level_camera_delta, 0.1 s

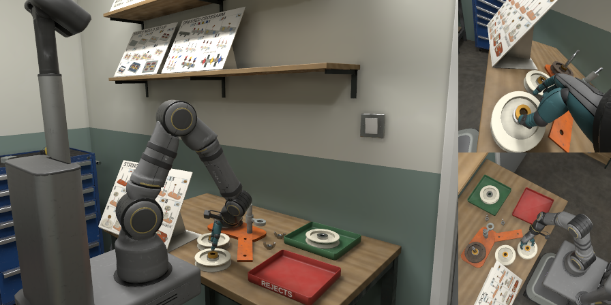R -65 504 1100, -34 94 -1, -9 -2 100, 33, tips 13 8 104, 13 70 105, 5 36 63. Base. Camera 574, 0 18 98, 100 2 0

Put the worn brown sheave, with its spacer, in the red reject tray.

R504437527500511500501t500500500i500500500m500500499 B500500500
